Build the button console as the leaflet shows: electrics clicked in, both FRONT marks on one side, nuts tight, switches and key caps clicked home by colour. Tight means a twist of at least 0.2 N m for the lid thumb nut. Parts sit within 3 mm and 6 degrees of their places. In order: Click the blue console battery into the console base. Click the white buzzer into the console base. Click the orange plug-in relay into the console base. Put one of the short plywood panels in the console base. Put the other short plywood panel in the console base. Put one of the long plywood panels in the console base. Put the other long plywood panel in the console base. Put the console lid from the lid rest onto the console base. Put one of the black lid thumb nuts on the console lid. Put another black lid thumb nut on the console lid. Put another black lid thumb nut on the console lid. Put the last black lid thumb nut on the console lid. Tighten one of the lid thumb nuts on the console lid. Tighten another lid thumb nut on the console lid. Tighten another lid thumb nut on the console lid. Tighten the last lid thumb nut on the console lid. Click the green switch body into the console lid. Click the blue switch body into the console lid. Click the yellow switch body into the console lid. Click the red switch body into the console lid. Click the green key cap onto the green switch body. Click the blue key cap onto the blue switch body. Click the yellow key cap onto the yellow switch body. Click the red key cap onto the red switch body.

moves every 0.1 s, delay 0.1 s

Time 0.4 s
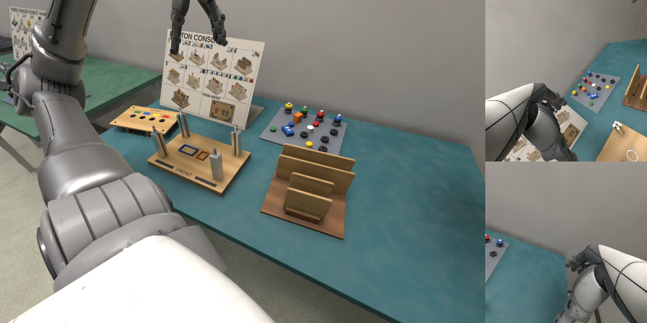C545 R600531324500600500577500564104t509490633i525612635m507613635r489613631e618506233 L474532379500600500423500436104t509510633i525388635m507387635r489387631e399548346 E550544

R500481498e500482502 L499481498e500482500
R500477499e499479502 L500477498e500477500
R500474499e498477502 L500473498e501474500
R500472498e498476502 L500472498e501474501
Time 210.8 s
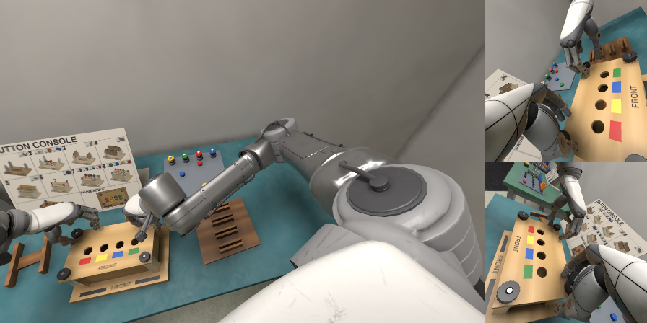C547 R429643318499600500407499537045t514521634i526581635m507585636r489544571e529592356 L382643312500600500443500418043t514479634i525420635m507420635r489457571e364596206 E462547

R509500521 L483498511
R492500520t500499500i498493500m500497500 L482498497
R476500515i499492499m500500499 L482499482
R476498500i500498500m500501500 L494500476
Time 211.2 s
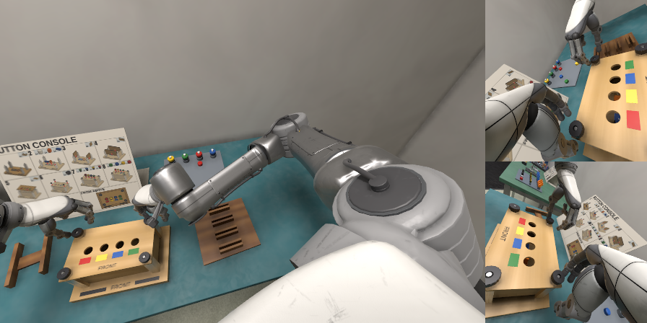C547 R430643326500600500407500537044t514521634i526582636m507580636r489544571e533590357 L374643315500600500443500418044t514479634i525420635m507419635r489457571e363594208 E462547

R485498486m500501500e481502497 L508499479
R492499480i500502500e484504496 L518499482
R496499479t500501500 L521499487
R510499479t501504500 L523500503i500503500m501504500
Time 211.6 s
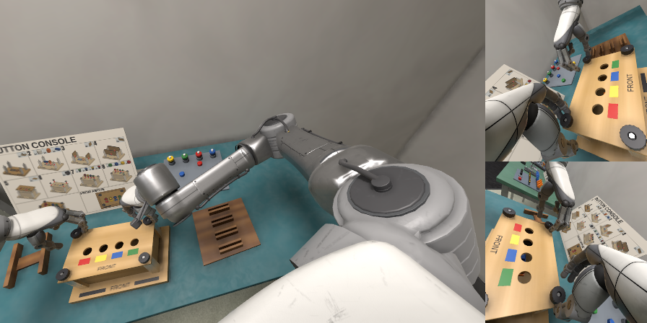C547 R423643323500600500407500537047t513517634i526580636m507581635r489544571e525590356 L376643307499600500443500418046t514479634i526418636m506415636r489457571e362594200 E462547

R524499483 L520500519i500501500m500505499
R525500499 L508499523i500499500m500501500
R518500513 L493499518i500499500
R514501520m499495499 L485499513
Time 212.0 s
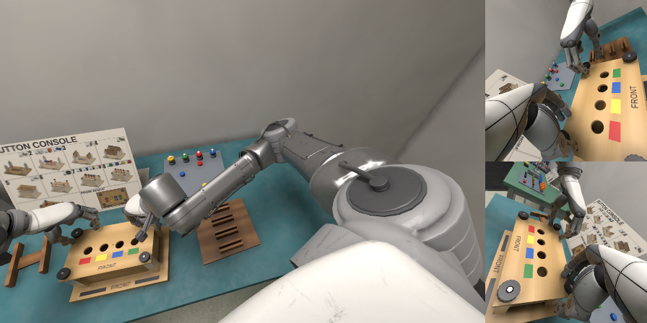C547 R429643319499600500407499537046t514521634i526581635m507586636r489544571e531592356 L381643312500600500443500418044t514480634i525420635m507420635r489457571e363596207 E462547

R510501519m499493499 L484498511t500498500
R496500508i498493500e496494502 L493499497
R483499494t500499500i498491500m500499500e478499498 L502499483
R484498490i499494500m500501500 L504499483
